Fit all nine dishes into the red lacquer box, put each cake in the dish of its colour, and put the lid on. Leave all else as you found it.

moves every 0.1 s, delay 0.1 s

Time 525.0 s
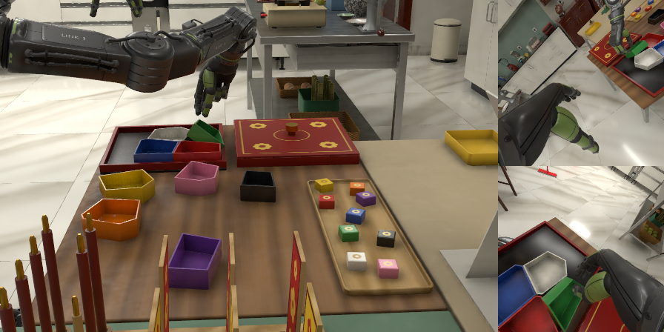C522 R474605595477594473468519593015t515531624i524562625m506562625r490540566l479539559e451560527 L409557667500600501400500503096t515512623i521394624m504394625r487393622l472396602e324551672

R500515500500499502500
R499514500
R499510500
R499506499
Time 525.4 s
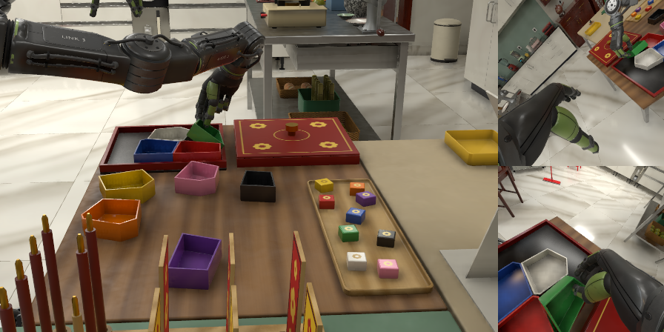C522 R474611595474593473466518592015t515531624i524562625m506562625r490540566l479539559e450562530 L409557667500600501400500503096t515512623i521394624m504394625r487393622l472396602e324551672

R499503499
hold
hold
Rt500505500i500496500m500496500
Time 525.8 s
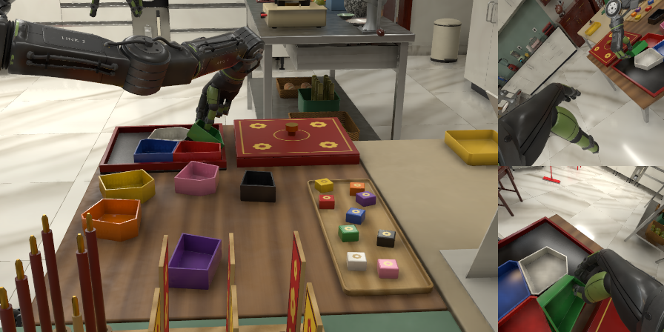C522 R474612595474593473466518593015t515531624i524562625m506562625r490540566l479539559e449562530 L409557667500600501400500503096t515512623i521394624m504394625r487393622l472396602e324551672

hold
Rm500496500
Rt500504500i500496500m500496500
Rt500504500i500496500m500496500
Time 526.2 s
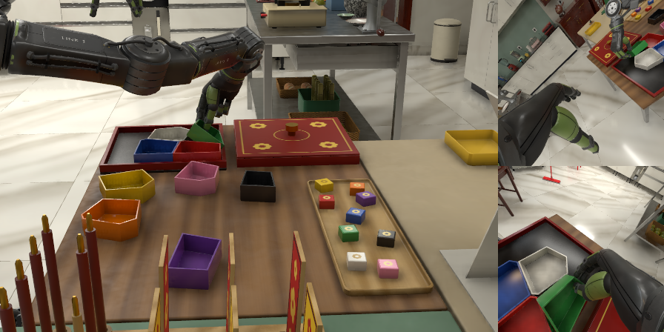C522 R474612595475593473466518593006t515536624i524557625m506557625r490540566l479539559e449562530 L409557667500600501400500503096t515512623i521394624m504394625r487393622l472396602e324551672

Rt500504500i500496500m500496500
Rt500501500i500496500m500496500
Rt500499500m500501500
Rt501507498i499498499m500498499
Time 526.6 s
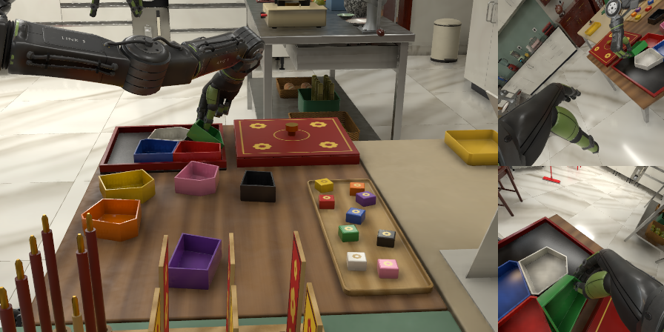C522 R474612595475593473466518593002t515537625i524554626m506554625r490540566l479539559e449562530 L409557667500600500400500503096t515512623i521394624m504394625r487393622l472396602e324551672

Rt501515495i498496498m500496497r500500497l500501498
Rt502520492i498494497m500493496l501500497
Rt502517493i498493497r500500497
Rm499493497r500500497l501501497
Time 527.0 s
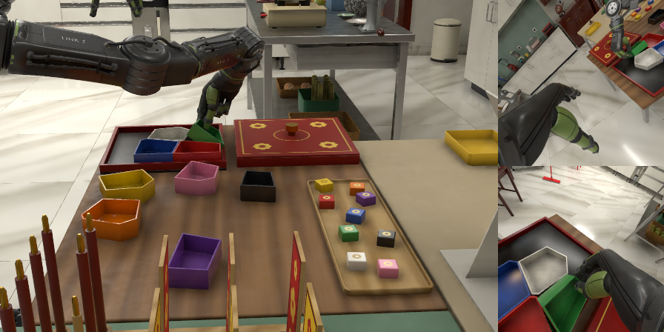C522 R474612595474593473467518593000t515540624i524554625m507554624r490540563l479539557e449562530 L409557667500600501400500503096t515512623i521394624m504394625r487393622l472396602e324551672

Ri498492497m499492497r500500497l501500497
hold
Rr500501497l500500498
hold
hold
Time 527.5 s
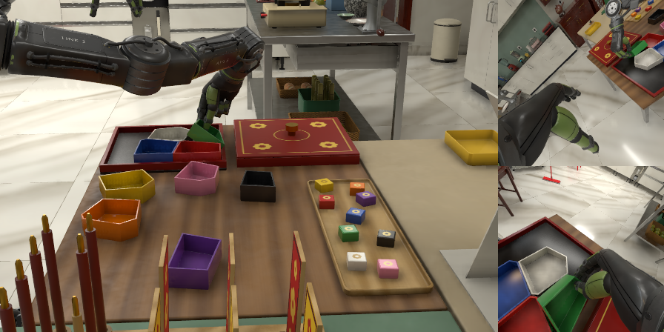C522 R474612595474593473466518593000t515540624i523553625m506553625r490541559l479539553e449562530 L409557667500600501400500503096t515512623i521394624m504394625r487393622l472396602e324551672

R499495499500500497500i499493497r500501498l500501498
R498491500501501494500
R498489499501501490500
R497489498502502486500r500501499l500501499
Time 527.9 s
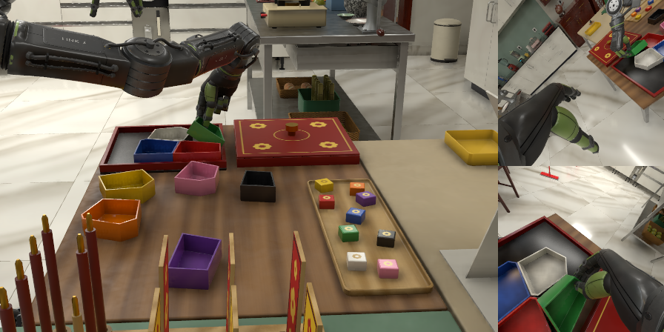C522 R474610596482595474469520593000t515540624i524553625m507553625r490541557l479540551e451563525 L409557667500600500400500503096t515512623i521394624m504394625r487393622l472396602e324551672

R496489499503502483500e507499473
R495490499502502482500e506496477
R496492498502502482500e505495480
R496494498502502482500
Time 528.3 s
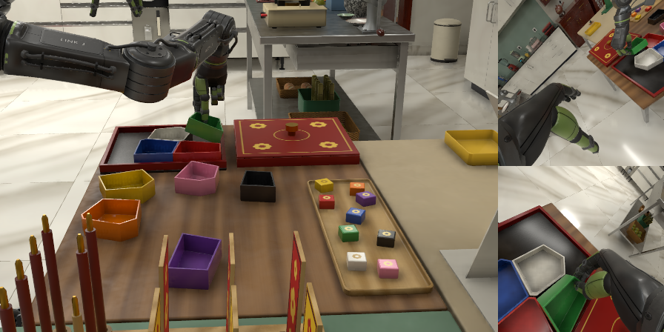C522 R473607596507597477478524595000t515540624i524553625m507553625r490542556l478541551e454562514 L409557667500600500400500503096t515512623i521394624m504394625r487393622l472396602e324550672

R497495498502502483500
R497496498502502484500
R497497498502501486500
R497498499501501489500
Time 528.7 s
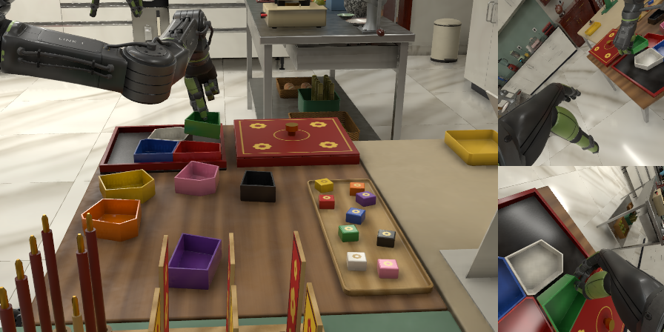C522 R473605595529593480486525596000t515540624i524553625m507553625r490542556l478541551e455561509 L409557667500600500400500503096t515512623i521394624m504394625r487393622l472396602e324550672

R498499499500501494500
hold
hold
R501502498500498501500
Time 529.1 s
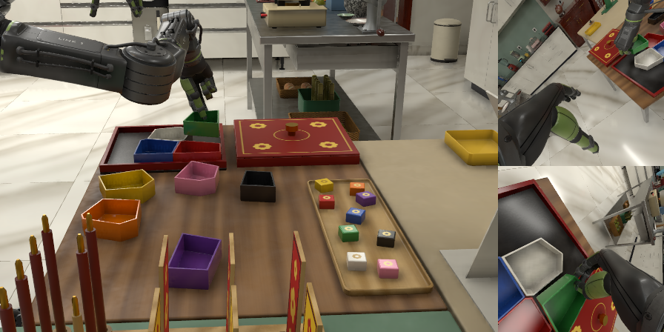C522 R473605595534592480488526596000t516540624i524554625m507553625r490542556l478541551e455561508 L409557667500600500400500503096t515512623i521394624m504394625r487393622l472396602e324550672

R502504498499496501500
R501505499
R500505500
R499506499
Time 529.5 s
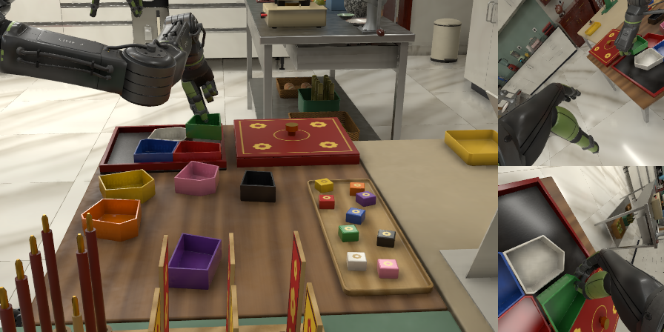C522 R473608595534592480485526595000t516540624i524554625m507553625r490542556l478541551e455562508 L409557667500600501400500503096t515512623i521394624m504394625r487393622l472396602e324550672

R499507498
R498507498
R498505498
R498504499
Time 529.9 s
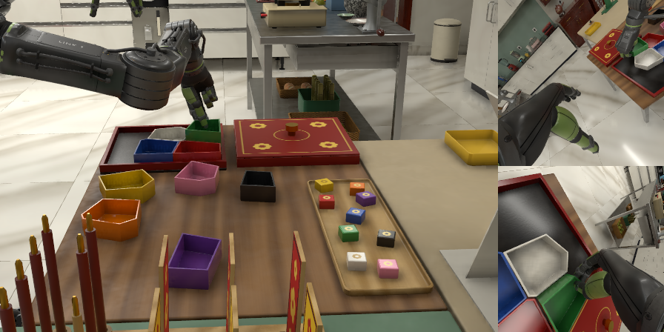C522 R473611595534592480485526595000t516540624i524554625m507553625r490542556l478541551e454564508 L409557667500600501400500503096t515512623i521394624m504394625r487393622l472396602e324550672

R499505499
R499507499
R499509499
R499509498
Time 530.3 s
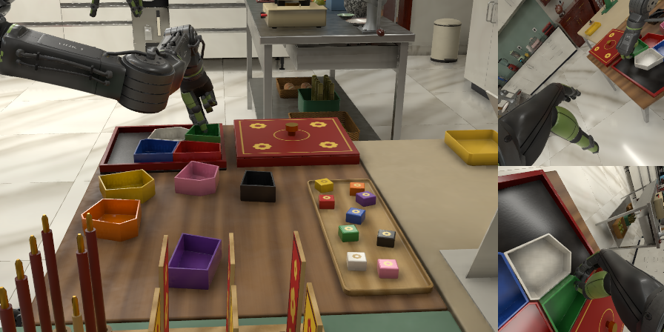C522 R473615595534592480485526595000t516540624i524554625m507553625r490542556l478541551e454566508 L409557667500600501400500503096t515512623i521394624m504394625r487393622l472396602e324550672

R499507498
R499503499
R499501499t500512496i498495498m499495497r500501499
Rt500504499i499498500m500498499r500501500
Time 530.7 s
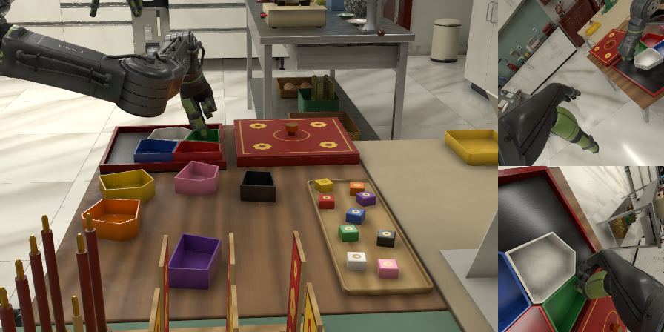C522 R472617595534592480485526595000t515539624i524553625m506553625r490542556l478541551e454567508 L409557667500600501400500503096t515512623i521394624m504394625r487393622l472396602e324550672

Rt500499500i500501500m500501500r500499500
Rt501497500i501503500m500504500r500499500
Rt501496499i501506499m500506500
Rt500494500i500508500m500509501r500499504l500500503
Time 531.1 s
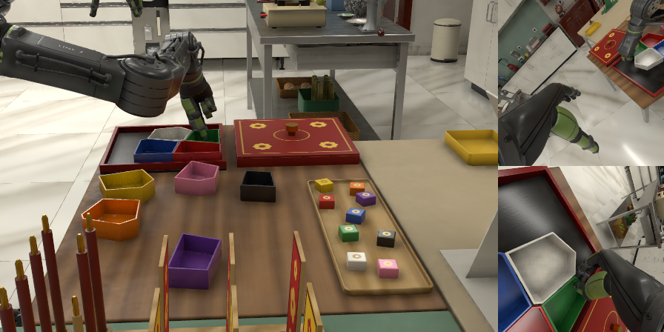C522 R472617595534592480485527595005t516536624i524556625m506556624r490542556l478541551e454567508 L409557667500600500400500503096t515512623i521394624m504394625r487393622l472396602e324550672

Rm500506501l500499503
Ri499503501r500499508l501498506
Rl500499504
Rl500500503
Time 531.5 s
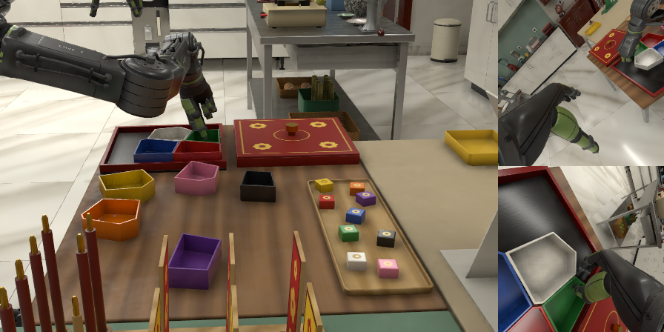C522 R472617595534592480485527595016t515531624i524562625m506562625r491540563l479539556e454567508 L409557667500600501400500503096t515512623i521394624m504394625r487393622l472396602e324550672

Rr499500502l500500502
Rl501499503
Rr500500501
R500497499
R500487499
R500476497
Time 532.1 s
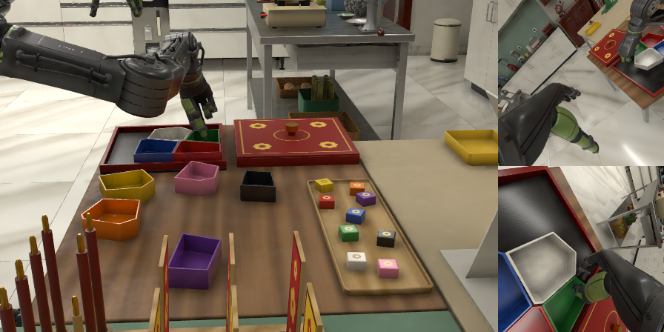C522 R472616595534592480485527595016t515531624i524562625m506562625r490540566l479539560e454566508 L409557667500600501400500503096t515512623i521394624m504394625r487393622l472396602e324550672

R501468490500501500500
R502467479500503501500
R504474461501505503500
R505486445501507505500e500491449
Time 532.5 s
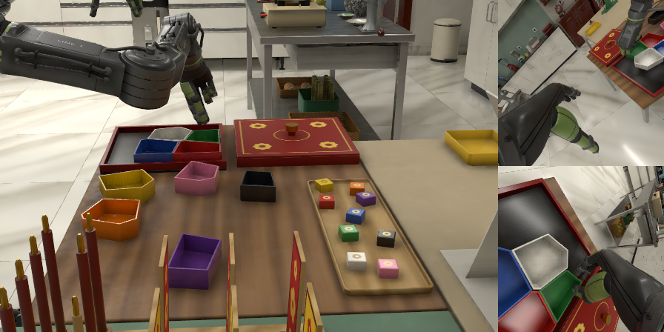C522 R473603589533592479487526596016t515531624i524562625m506562625r490540566l479539560e456561499 L409557667500600500400500503096t515512623i521394624m504394625r487393622l472396602e324550672

R506495437501508505500
R506498436501508505500
R505499437501508505500
R505499438500508505500
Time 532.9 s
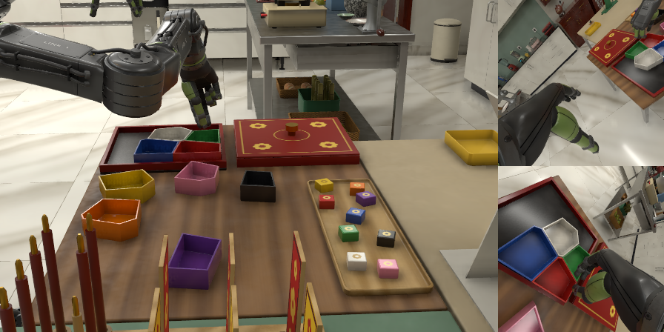C522 R476601562524595478497523597016t515531624i524562625m506562625r490540566l479539560e452558474 L409557667500600501400500503096t515512623i521394624m504394625r487393622l472396602e324551672

R505500438500508505500
R506500437500508505500
R506499437500508504500
R506499438500508504500
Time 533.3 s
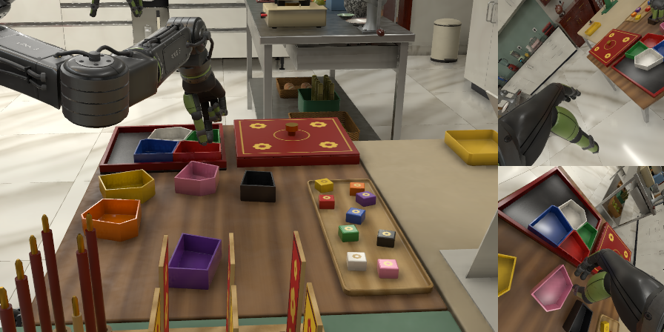C522 R478602535514596477507523597016t515531624i524562625m506562625r490540566l479539560e441553452 L409557667500600501400500503096t515512623i521394624m504394625r487393622l472396602e324551672

R505499438500508505500
R505499438499508505500
R506499438499508504500
R506499438499508504500
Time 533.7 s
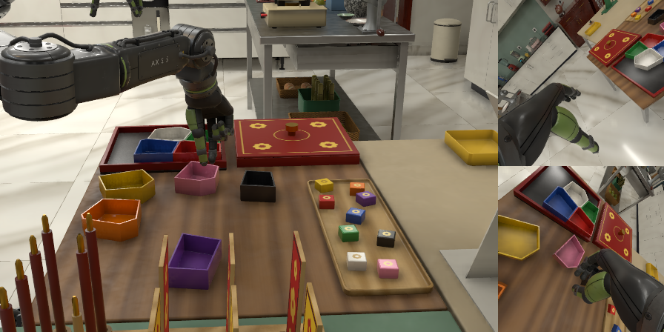C522 R480601508505597475517524596016t515531624i524562625m506562625r490540566l479539560e428545438 L409557667500600501400500503096t515512623i521394624m504394625r487393622l472396602e324551672

R505500438499508505500
R505500438499508505500
R505502440499508504500
R505506444499508503500
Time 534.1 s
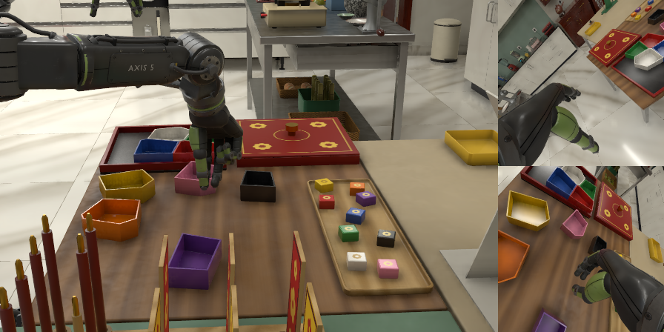C522 R483602481496597474527526593016t515531624i524562625m506562625r490540566l479539560e418537432 L410557667500600501400500503096t515512623i521394624m504394625r487393622l472396602e324551672

R504511457499506502500e493497496
R502514472499503502500e497503498
R500509487500501501500
hold
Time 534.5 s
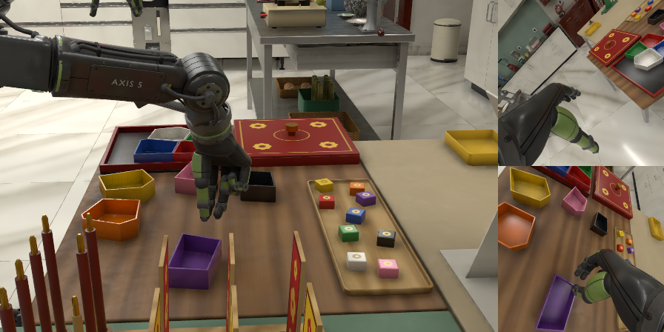C522 R485607465491596474533527591016t515531624i524562625m506562625r490540566l479539560e416537430 L409556667500600501400500503096t515512623i521394624m504394625r487393622l472396602e324550672

hold
hold
R499499501
hold
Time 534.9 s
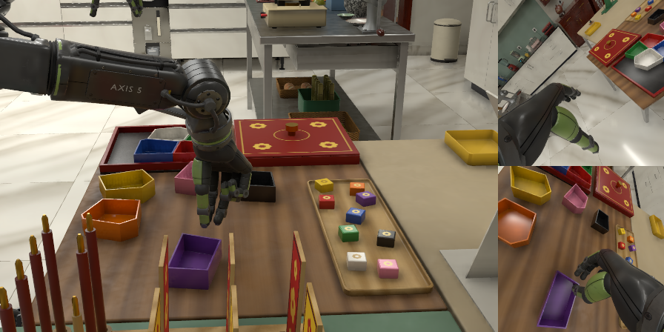C522 R484607464491596474533527591016t515531624i524562625m506562625r490540566l479539560e416537430 L409557667500600501400500503096t515512623i521394624m504394625r487393622l472396602e324550672

R499499502
R499499503
hold
hold
hold
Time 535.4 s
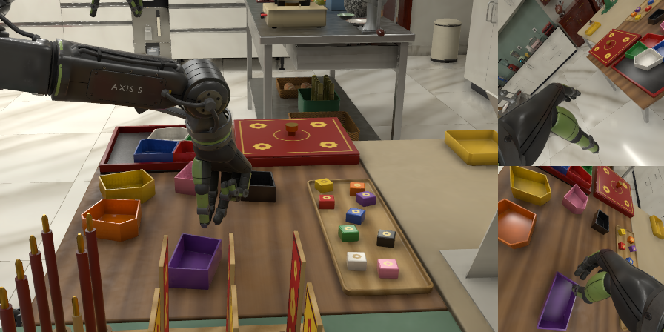C522 R484607465491596474533527591016t515531624i524562625m506562625r490540566l479539560e416537431 L410557667500600501400500503096t515512623i521394624m504394625r487393622l472396602e324550672

R498507499500501500500
R496515499500501499500
R497519500
R498518500
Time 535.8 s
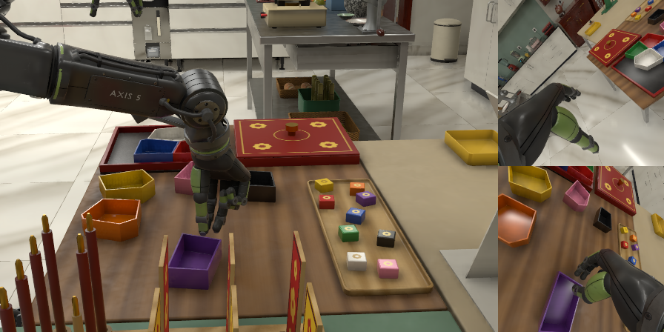C522 R484613465491596474534527590016t515531624i524562625m506562625r490540566l479539560e416537431 L409557667500600501400500503096t515512623i521394624m504394625r487393622l472396602e324550672

R499514501
R499508500
R499503500
hold
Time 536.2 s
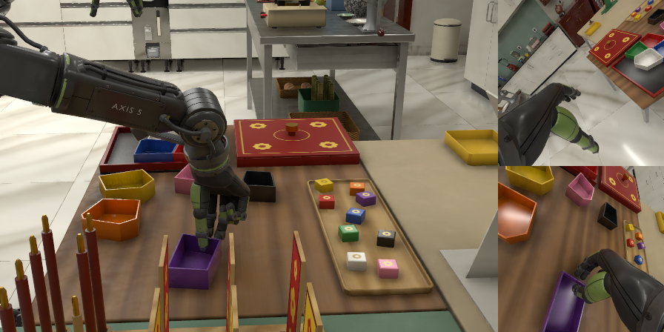C522 R484617465491596474534527590016t515531624i524562625m506562625r490540566l479539560e417538431 L410557667500600501400500503096t515512623i521394624m504394625r487393622l472396602e324550672

hold
Rt500505500i500495500m500495500
hold
Rt500505500i500495500m500495500
Rt500505500i500494500m500494500
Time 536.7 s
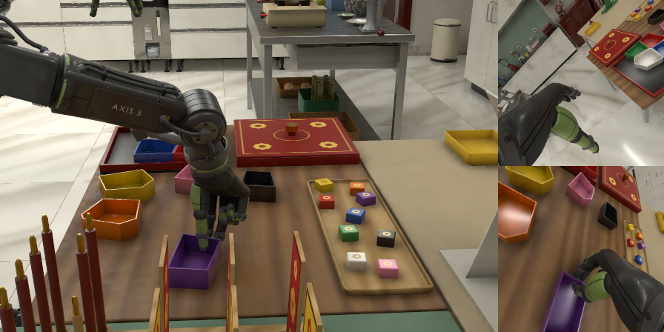C522 R484618465491596474534527590008t515535624i524558626m506558625r490540566l479539560e417538431 L410557667500600501400500503096t515512623i521394624m504394625r487393622l472396602e324550672

Rt500504500i500495500m500495500
Rt500505500i500494500m500494500
Rt500503499i500498499m500498499
Rt501510496i499496498m500496497r500500498l500501498
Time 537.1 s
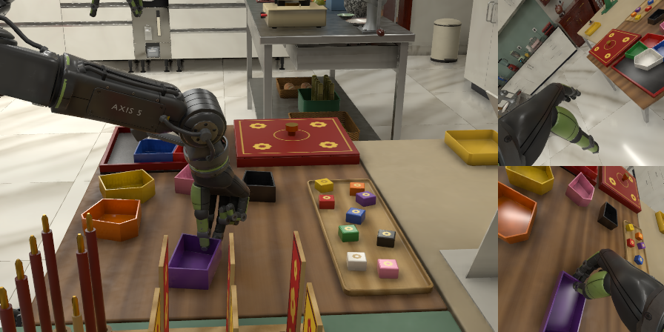C522 R484617465491596474534527590001t515537625i524553626m506553626r490540566l479539560e417538431 L410557667500600501400500503096t515512623i521394624m504394625r487393622l472396602e324550672

Rt502517493i498494496m499494495r500500497l500500497
Rt502518493i498492497m499493496l501500497
Rr500500497l501500497
Ri498491497m499492497r500500497
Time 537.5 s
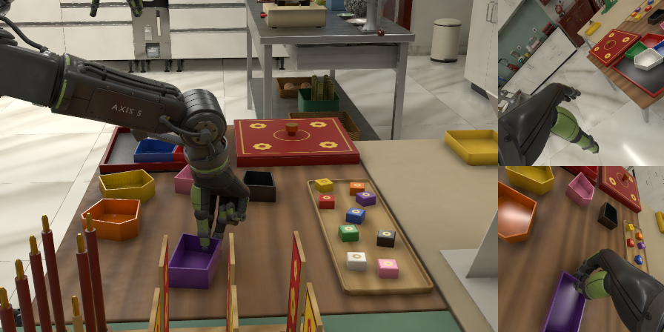C522 R484618465491596475534527590000t515539624i524553625m506553625r490540563l479539557e417538431 L410557667500600501400500503096t515512623i521394624m504394625r487393622l472396602e324550672

Rl500500498
Rr500500497l500500498
hold
Rm500493496r500500497l500501498
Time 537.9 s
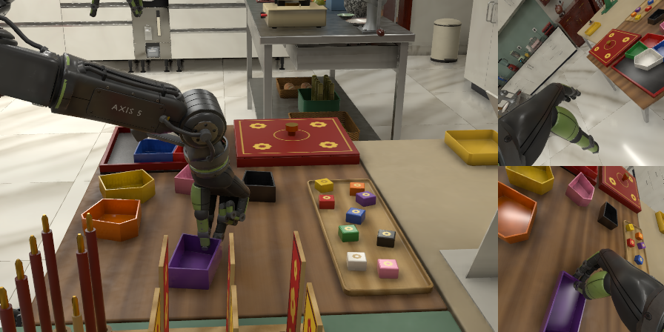C522 R484618465491596475534527590000t515539624i524553625m505553625r491540560l479539554e417538431 L410557667500600501400500503096t515512623i521394624m504394625r487393622l472396602e324550672

hold
hold
R499497500r499501499l500501499
hold
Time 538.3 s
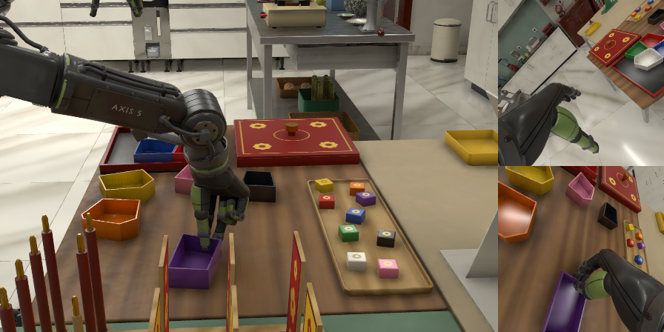C522 R484618465491596475534527590000t515539624i524553625m506553625r491540558l479540552e417538431 L410557667500600501400500503096t515512623i521394624m504394625r487393622l472396602e324550672

hold
Rr500501499l500501499
hold
R499492500
R499481500r500502499
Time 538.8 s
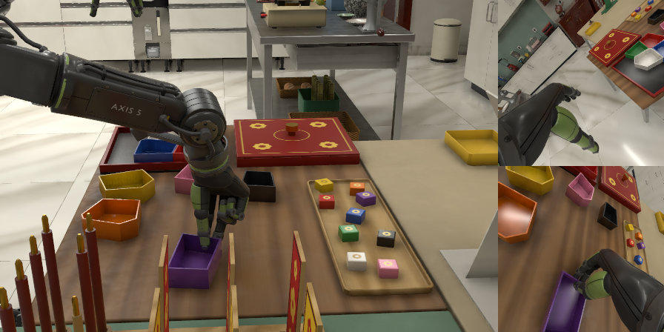C522 R484616465491596475534527590000t515539624i524553625m506553625r490542556l478542551e417538431 L410557667500600501400500503096t515512623i521394624m504394625r487393622l472396602e324550672

R499471502
R498466505
R492468517
R484476535499498500500
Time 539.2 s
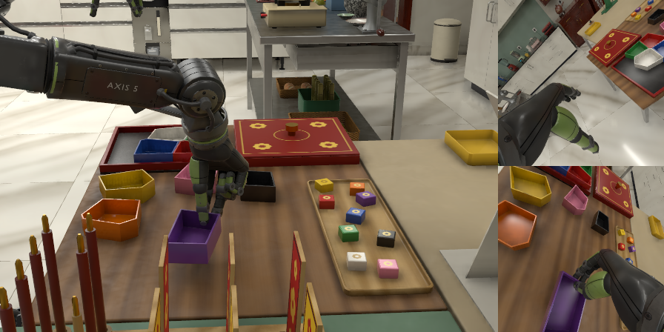C522 R482604468492596475534527590000t515539624i524553625m506553625r490543556l478542551e414536430 L410557667500600501400500503096t515512623i521394624m504394625r487393622l472396602e324550672

R477486549
R474493555500498501500
R474497557500497501500
R474499557500497500500
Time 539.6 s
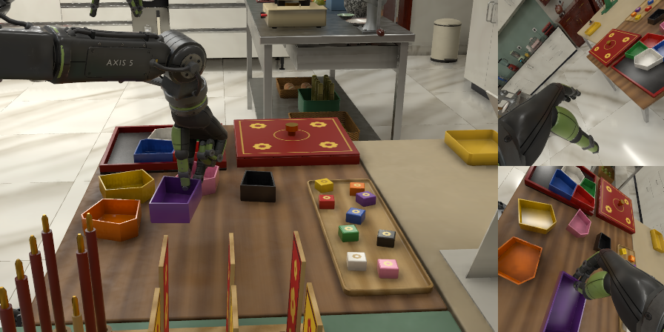C522 R472600490492596474530528591000t515539624i524553625m506553625r490543556l478542551e417537431 L409557667500600501400500503096t515512623i521394624m504394625r487393622l472396602e324550672

R474499557500498500500
R474498556500498500500
R474498556500497500500
R474498556
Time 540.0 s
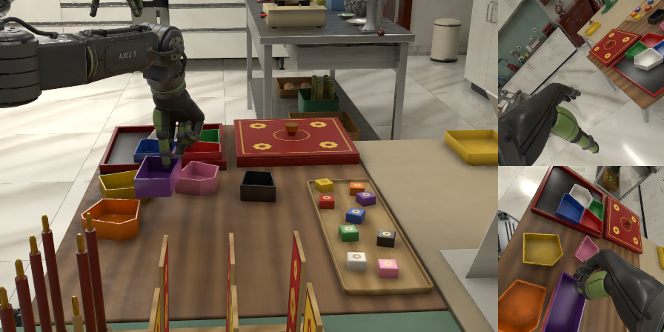C522 R461601515493596473526528592000t515539624i524553625m506553625r490543556l478542551e427544438 L409557667500600501400500503096t515512623i521394624m504394625r487393622l472396602e324550672

R474498556501498501500e535523534
R474499556500497501500e536522539
R474498556500497500500
R474498556500498500500
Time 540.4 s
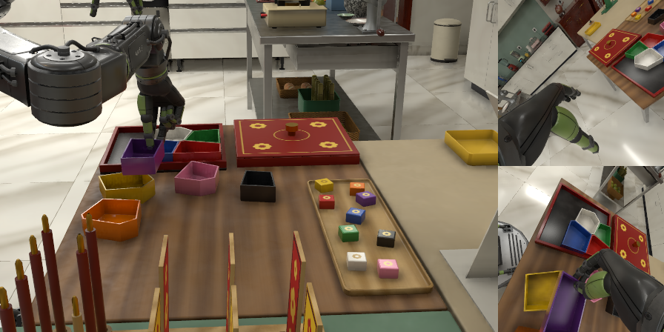C522 R450600539493596473522528593000t515539624i524553625m506553625r490543556l478542551e442554455 L410557667500600501400500503096t515512623i521394624m504394625r487393622l472396602e324550672

R474499556500498500500
R474499556500498500500
R474500555500497500500
R474501553501497500500t501517493m500494497
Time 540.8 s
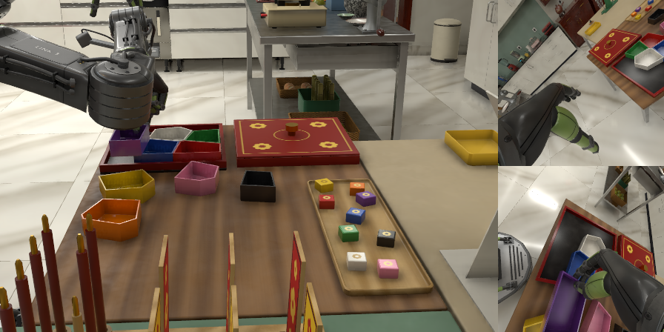C522 R439601563494596472519529594000t515539624i524553625m506553625r490543556l478542551e453563481 L410557667500600501400500503096t515512623i521394624m504394625r487393622l472396602e324550672

R478504545501498500500
R484509533e503505537
R490509519500499500500e501503522
R496504507
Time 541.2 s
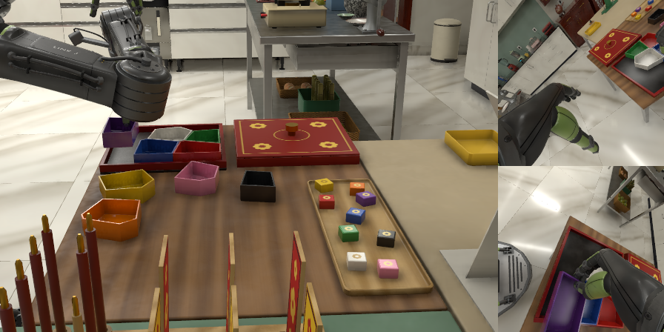C522 R431604579495596472517529594000t515539624i524553625m506553625r490543556l478542551e454566498 L409557667500600501400500503096t515512623i521394624m504394625r487393622l472396602e324551672

hold
hold
hold
hold
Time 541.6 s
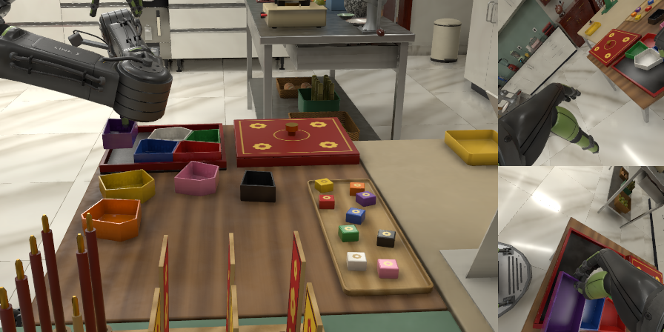C522 R431605579495596472516528595000t515539624i524553625m506553625r490543556l478542551e454566499 L409557667500600501400500503096t515512623i521394624m504394625r487393622l472396602e324551672

hold
R500499498
R500499497
hold
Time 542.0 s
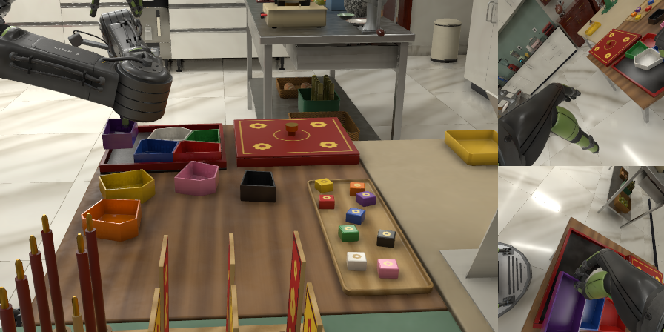C522 R431605579495596472516528595000t515539624i524553625m506553625r490543556l478542551e454566498 L409557667500600500400500503096t515512623i521394624m504394625r487393622l472396602e324551672

hold
hold
R500502500499501500500
R500505501499503500500
R499506501499502500500
